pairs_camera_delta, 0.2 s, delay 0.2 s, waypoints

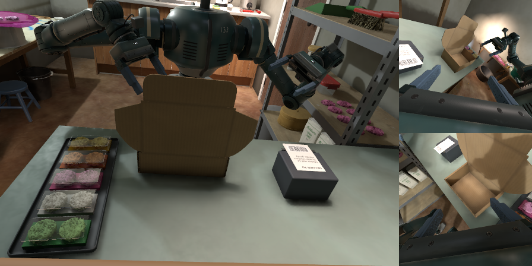R -132 -140 682, 52 83 19, -44 45 -77, 110. L 266 -168 765, -85 43 -29, -52 -75 41, 110. Base. Camera 463, 11 -83 -55

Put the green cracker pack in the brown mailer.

R: position x=-28 y=+12 z=-11 rotation rx=-2.6 ry=+8.2 rz=+7.7 | L: position x=+0 y=+0 z=+0
